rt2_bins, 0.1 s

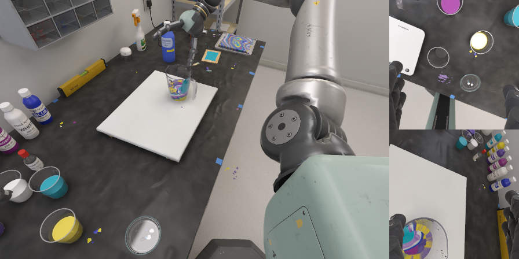R 345 -687 282, 57 51 -64, 80 -17 57, 126, tips 0 -75 145, 23 74 147, 0 74 147, -23 74 147. L 557 -57 325, 0 0 -100, 0 -100 0, 126, tips 0 76 145, 23 -74 147, 0 -74 147, -23 -74 147. Camera 274 -22 627, -3 -65 -76, -100 -2 5

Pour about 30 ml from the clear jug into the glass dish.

0 117 113 127 150 133 110 0 128 128 128 128 128 128 128 128 128 128 128 128 128 128 128 128 128 128 0 128 128 128 128 128 128 128 128 128 128 128 128
